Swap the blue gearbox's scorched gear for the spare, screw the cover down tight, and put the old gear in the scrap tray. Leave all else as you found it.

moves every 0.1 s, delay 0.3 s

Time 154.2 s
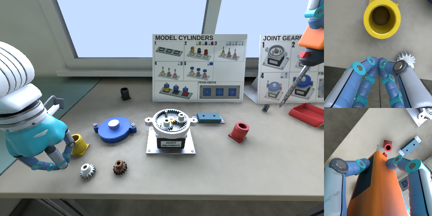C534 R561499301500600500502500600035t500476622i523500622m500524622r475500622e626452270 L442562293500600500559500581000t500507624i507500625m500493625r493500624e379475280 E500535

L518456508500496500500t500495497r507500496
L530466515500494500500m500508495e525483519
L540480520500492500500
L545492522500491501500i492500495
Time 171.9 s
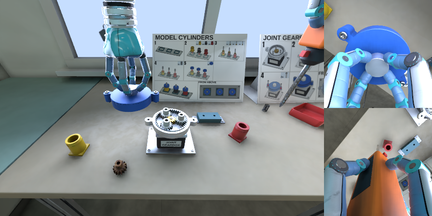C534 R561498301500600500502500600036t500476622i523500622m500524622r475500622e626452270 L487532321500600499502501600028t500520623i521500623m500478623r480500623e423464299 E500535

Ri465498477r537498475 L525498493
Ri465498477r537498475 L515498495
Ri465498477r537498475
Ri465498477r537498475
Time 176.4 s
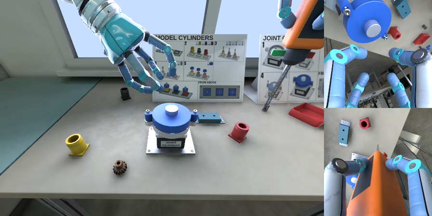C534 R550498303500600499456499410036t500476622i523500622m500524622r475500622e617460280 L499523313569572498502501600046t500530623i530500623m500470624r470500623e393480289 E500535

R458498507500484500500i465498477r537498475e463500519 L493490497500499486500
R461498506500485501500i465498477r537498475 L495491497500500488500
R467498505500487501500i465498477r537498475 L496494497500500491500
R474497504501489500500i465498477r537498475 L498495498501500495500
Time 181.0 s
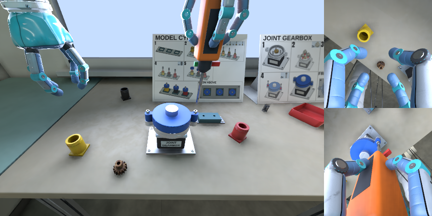C534 R522505315499600500499500400036t500476622i523500622m500524622r475500622e591463294 L447527316500600500500500600046t500530623i530500623m500470624r470500623e383462283 E500535

Ri465498477r537498475
Ri465498477r537498475
Ri465498477r537498475
Ri465498477r537498475 L501499498
Ri465498477r537498475
Ri465498477r537498475
Ri465498477r537498475
Ri465498477r537498475
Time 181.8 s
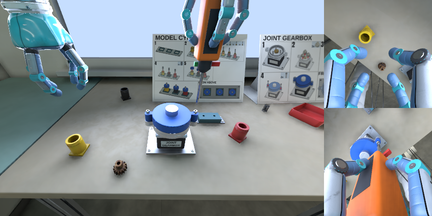C534 R522505315499600500499500400036t500476622i523500622m500524622r475500622e591463294 L447527316500600500500500600046t500530623i530500623m500470624r470500623e383462283 E500535

R500499499i465498477r537498475
R500503498i465498477r537498475
R500506498i465498477r537498475
R500507498i465498477r537498475
R500505499i465498477r537498475
R500504499i465498477r537498475
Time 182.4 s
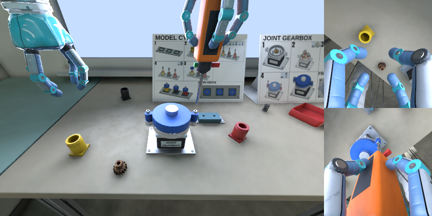C534 R522507315500600500499500400036t500476622i523500622m500524622r475500622e591464294 L447528316500600500500500600046t500530623i530500623m500470624r470500623e383462283 E500535

R500503499i465498477r537498475
R500503498i465498477r537498475
R500504498i465498477r537498475
R501506499500500499500i465498477r537498475
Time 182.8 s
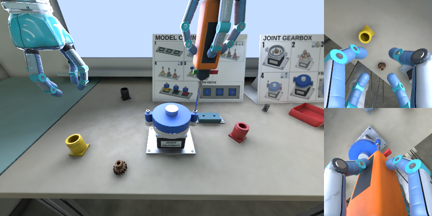C534 R522510315499600500499500400036t500476622i523500622m500524622r475500622e591466294 L447528316500600500500500600046t500530623i530500623m500470624r470500623e383462283 E500535

R501507499i465498477r537498475
Ri465498477r537498475
R501507499i465498477r537498475
Ri465498477r537498475 L500499500
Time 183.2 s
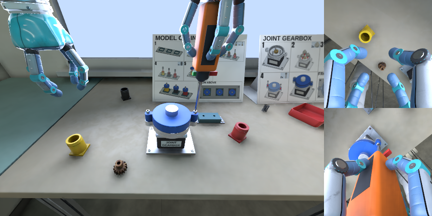C534 R522511315500600500499500400035t500476622i523500622m500524622r475500622e591466294 L447527316500600500500500600046t500530623i530500623m500470624r470500623e383462284 E500535

R501507499i465498477r537498475
Ri465497477r537498475
R501507499i465497477r537498475
Ri465497477r537498475
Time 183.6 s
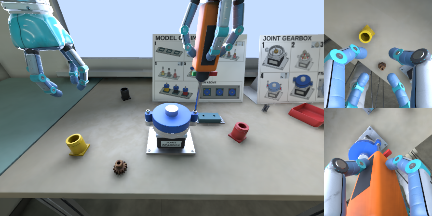C534 R522511315500600500499500400035t500476622i523500622m500524622r475500622e591466294 L447528316500600500500500600046t500530623i530500623m500470624r470500623e383462284 E500535

R501507499i465497477r537498475
R501507499i465497477r537498475
Ri465497477r537498475
R501507499i465497477r537498475
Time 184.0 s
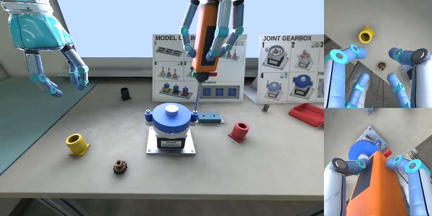C534 R522511315500600500499500400035t500476622i523500622m500524622r475500622e591467294 L447528316500600500500500600046t500530623i530500623m500470624r470500623e383462284 E500535

Ri465497477r537498475
R501507499i465497477r537498475
Ri465497477r537498475
R501507498i465497477r537497475
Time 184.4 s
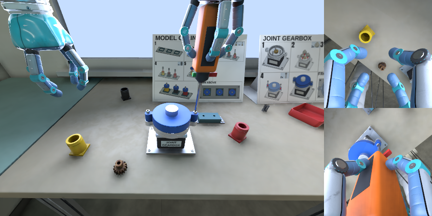C534 R522511315500600500499500400035t500476622i523500622m500524622r475500622e591467294 L447528316500600500500500600046t500530623i530500623m500470624r470500623e383462284 E500535

Ri465497477r537497475
R501508499t500527485m500464477r537500477
hold
hold
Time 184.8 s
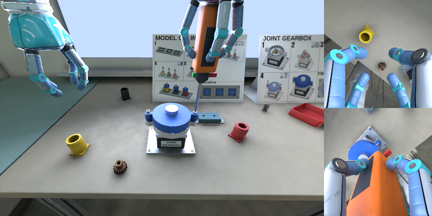C534 R522511315500600500499500400035t500476622i523500622m500524622r475500622e591467294 L447528316500600500500500600046t500530623i530500623m500470624r470500623e383462283 E500535

hold
hold
hold
hold
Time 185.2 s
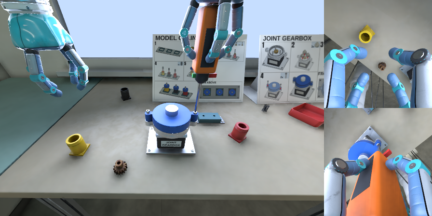C534 R522512315500600500499500400035t500476622i523500622m500524622r475500622e591467294 L447528316500600500500500600046t500530623i530500623m500470624r470500623e383462283 E500535

hold
hold
hold
hold
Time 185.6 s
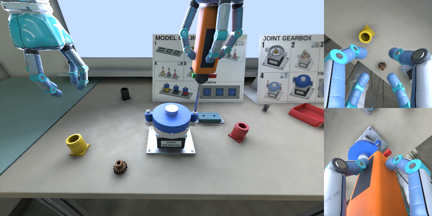C534 R522512315500600500499500400035t500476622i523500622m500524622r475500622e591467294 L447528316500600500500500600046t500530623i530500623m500470624r470500623e383462283 E500535

hold
hold
R500504498499501500500
R500503499499500500500
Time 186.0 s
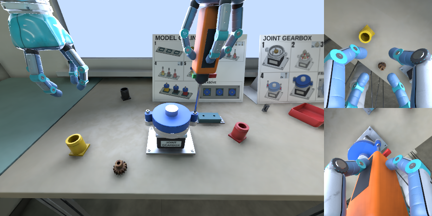C534 R522512315500600500500500400035t500476622i524500622m500524622r475500622e591467294 L447527316500600500500500600046t500530623i530500623m500470624r470500623e383462283 E500535

R501501499500499500500
R501497499500499499500
R500489499
R499480499
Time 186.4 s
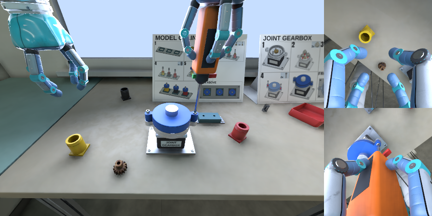C534 R522512315499600500503500400035t500476622i523500622m500524622r475500622e591467294 L447528316500600500500500600046t500530623i530500623m500470624r470500623e383462283 E500535

R496473499
R492476497500503500500
R482486498500509500500
R472493501500514500500e474493505
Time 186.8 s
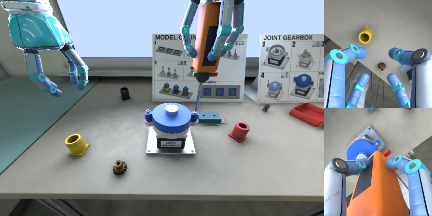C534 R522507315500600500503500400036t500476622i524500622m500524623r475500623e590464294 L447527316500600500500500600046t500530623i530500623m500470624r470500623e383462283 E500535

R465496500500515500500e467492505
R462497498501516500500 Le502497501
R463498498501517500500
R464498499500516500500
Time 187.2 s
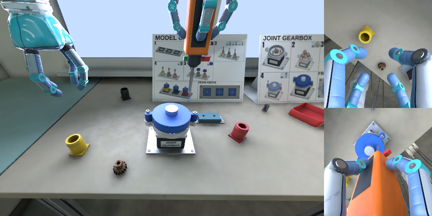C534 R513503315500600499489499401036t500476622i524500622m500524623r475500623e579460296 L447528316500600500500500600046t500530623i530500623m500470624r470500623e383463283 E500535

R468498500500514500500
R474499499501512500500
R484503499501507501500
R493507499500503501500
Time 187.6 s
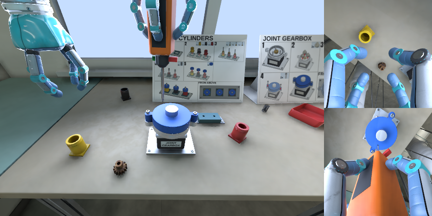C534 R496503315500600499465499406036t500476622i524500622m500524623r475500623e564459296 L447528316500600500500500600046t500530623i530500623m500470624r470500623e383462283 E500535

R499506499500501500500
hold
hold
hold
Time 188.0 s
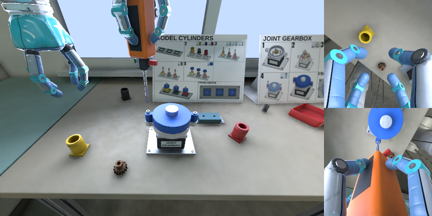C534 R490506315500600499456499410036t500476622i524500622m500524623r475500623e560461296 L447528316500600500500500600046t500530623i530500623m500470624r470500623e383462283 E500535

R501501498
R501505498
R500507498
R500506498
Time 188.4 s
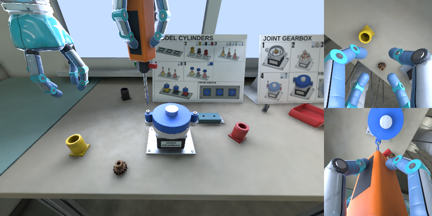C534 R491506315500600500456500410036t500476622i524500622m500524623r475500623e560461296 L447528316500600500500500600046t500530623i530500623m500470624r470500623e383462283 E500535

R500505498
R500503498
R500503498
R500503499
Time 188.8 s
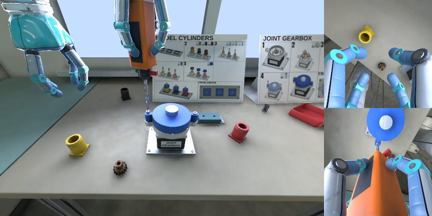C534 R491510315500600500456500410036t500476622i524500622m500524623r475500623e561463297 L447528316500600500500500600046t500530623i530500623m500470624r470500623e383462283 E500535

R501505499
R501507499
R501507499
R501507499
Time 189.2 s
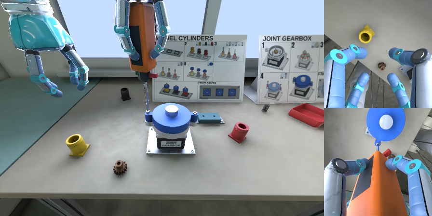C534 R491511315500600500456500410036t500476622i523500622m500524622r475500622e561464297 L447528316500600500500500600046t500530623i530500623m500470624r470500623e383462284 E500535

hold
hold
R501508499
hold
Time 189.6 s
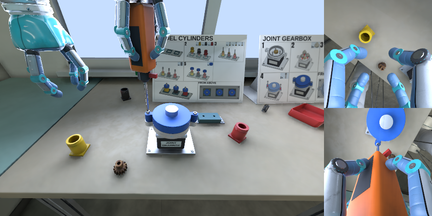C534 R490511315499600500456500410035t500476622i523500622m500524622r475500622e561464297 L447528316500600500500500600046t500530623i530500623m500470624r470500623e383462284 E500535

hold
hold
R501508500
hold
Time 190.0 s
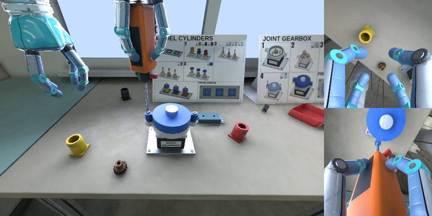C534 R490511315499600500456500410035t500476622i523500622m500524622r475500622e561464297 L447528316500600500500500600046t500530623i530500623m500470624r470500623e383462284 E500535

hold
hold
R501508499
hold
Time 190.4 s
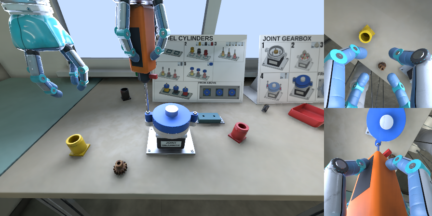C534 R490512315499600500456500410035t500476622i523500622m500524622r475500622e561464297 L447528316500600500500500600046t500530623i530500623m500470624r470500623e383462284 E500535

hold
hold
hold
R501508499
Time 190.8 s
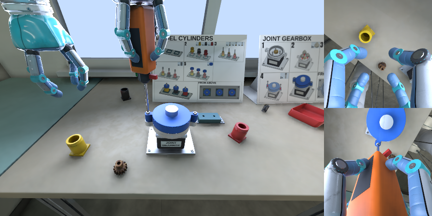C534 R490512315499600500456500410035t500476622i523500622m500524622r475500622e561464297 L447528316500600500500500600046t500530623i530500623m500470624r470500623e383462284 E500535

hold
hold
hold
hold
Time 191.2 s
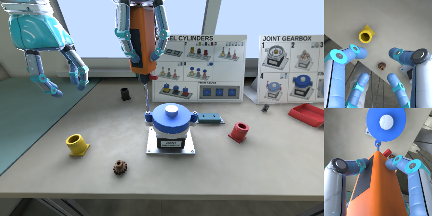C534 R490512315499600500456500410035t500476622i523500622m500524622r475500622e561465297 L447528316500600500500500600046t500530623i530500623m500470624r470500623e383462284 E500535

hold
hold
hold
hold
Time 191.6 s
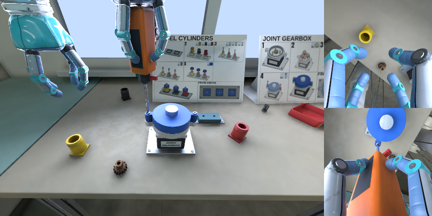C534 R491512315500600500456500410036t500476622i523500622m500524622r475500622e561465297 L447528316500600500500500600046t500530623i530500623m500470624r470500623e383462284 E500535

hold
hold
hold
hold
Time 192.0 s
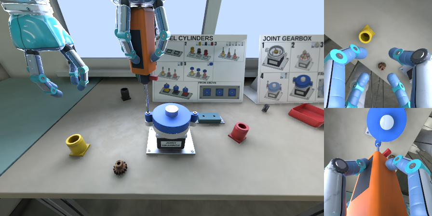C534 R491512315500600500458500409036t500476622i523500622m500524622r475500622e561465297 L447528316500600500500500600046t500530623i530500623m500470624r470500623e383462283 E500535

R501505499499501500500 Lt500495500i495500500m500506500r505500500
R501503499499500500500
R501501499500499499500 Li495500500m500506500
R501497499500499499500 Lt500495500i495500500m500504499r505500500
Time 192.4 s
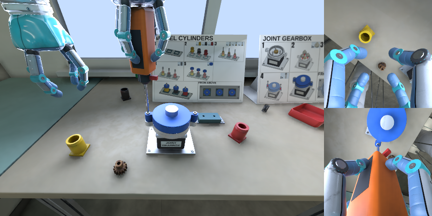C534 R491512315499600500459500409036t500476622i523500622m500524622r475500623e561465297 L447528316500600500500500600044t500529623i529500623m500471624r471500623e383462283 E500535

R500486499 Lt500499500i497500500m500504499r502500500
R501474499 Lt500494498i491500497m500510496r509500497
R505463498 Lt500498499i497500499m500503499r503500499
R514468496500502500500 Lt500493498i491500497m500508497r509500497
